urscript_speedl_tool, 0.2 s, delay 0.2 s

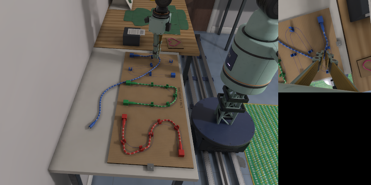R 133 714 1071, 0 100 0, 44 0 90, 6. Camera 757, 3 70 72, 100 -4 0

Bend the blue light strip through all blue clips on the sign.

speedl(in_tool([-0.004, 0.027, 0.015, -0.01, -0.01, -0.53]), a=5)
rq_move(255)
